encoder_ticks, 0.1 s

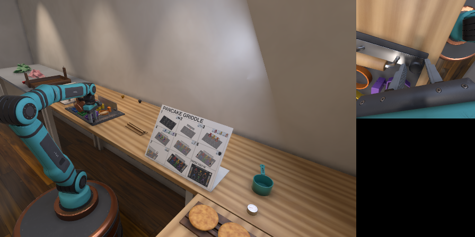R joints -29 -25 128 0 77 -87, 359 162 35, 0 0 -100, -90 -44 0, 43. Base. Camera -375 -1085 695, 74 52 -43, 58 -81 3
1723,1769,3501,2047,2921,1053,43,0,0,2048

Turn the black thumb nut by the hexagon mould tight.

1722,1769,3502,2047,2921,1054,3,0,0,2048
